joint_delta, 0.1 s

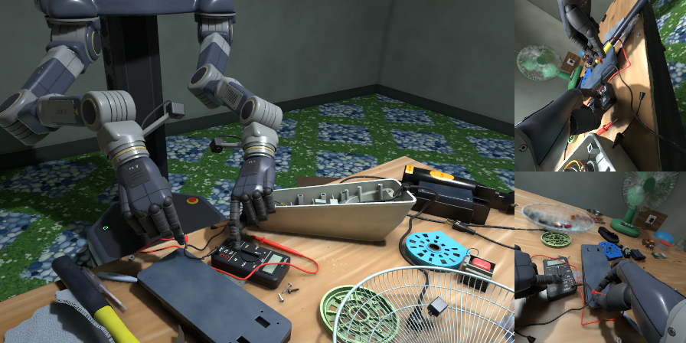R joints 34 71 -61 60 48 -57 41, 728 -245 69, 20 30 -93, 95 -29 11, 0, tips 15 40 124, 16 57 126, 7 44 65, -10 42 58, -21 41 53. L joints -30 74 49 24 -18 -45 -63, 745 -94 24, 40 3 -91, -51 83 -20, 0, tips 32 -78 94, 29 -110 121, 5 -40 64, -10 -38 59, -22 -38 55. Torso joints 332. Camera 1228 -463 468, -71 53 -46, 58 81 4

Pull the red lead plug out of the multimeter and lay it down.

R542474470576444491546500t501510497i502490497m500500500r500500499l501500499 L512505484455466501525500t501500501i503525505m500500501r500500500l500501500 T501
